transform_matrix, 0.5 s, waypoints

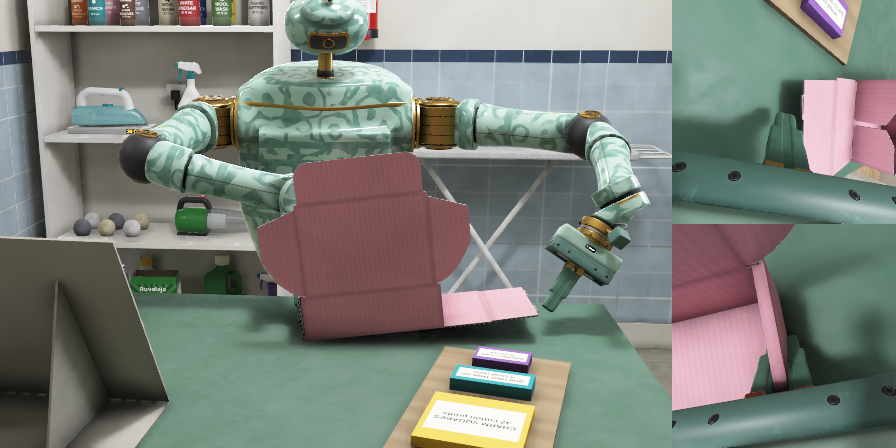R 564 -16 23, 51 10 -85, -1 -99 -12, 9. L 578 385 51, 29 -57 -77, -23 -82 52, 0. Base. Camera 1890 57 500, -97 -2 -24, -2 100 0
right matrix: 0.858 -0.011 0.513 0.564 -0.072 -0.992 0.099 -0.016 0.509 -0.122 -0.852 0.023; gripper: 0.009
left matrix: 0.931 -0.226 0.288 0.578 -0.024 -0.823 -0.568 0.385 0.365 0.522 -0.771 0.051; gripper: 0.000
base: 0.000 0.000 0.000

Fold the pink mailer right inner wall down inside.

right matrix: 0.855 -0.011 0.519 0.564 -0.075 -0.992 0.102 -0.016 0.513 -0.126 -0.849 0.022; gripper: 0.000
left matrix: 0.930 -0.226 0.288 0.578 -0.022 -0.820 -0.572 0.389 0.366 0.525 -0.768 0.034
